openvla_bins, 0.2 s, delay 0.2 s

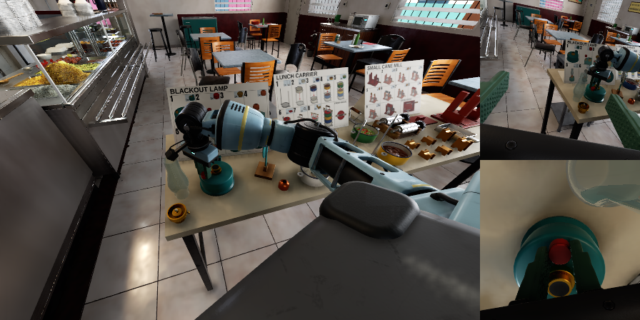R -123 45 617, 1 74 68, -82 -38 42, 24. L -424 194 7, 9 -62 78, 99 9 -4, 110. Base. Head -36 42. Camera 1371, 0 -74 -67

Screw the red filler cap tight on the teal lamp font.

128 128 128 128 186 180 0 128 128 128 128 128 128 255 128 128 128 128 128
